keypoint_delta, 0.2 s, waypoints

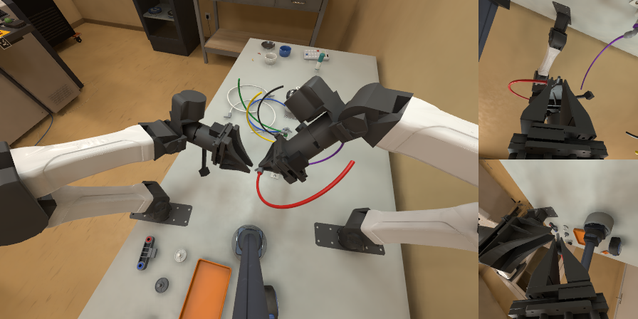R 58 398 234, -67 72 -20, 72 56 -40, 9. L 17 415 238, 91 16 -38, 35 15 92, 20. Camera 599, -1 85 53, 100 1 0

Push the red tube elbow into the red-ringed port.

R508507525512513509497499511 L484499503499498498501506506
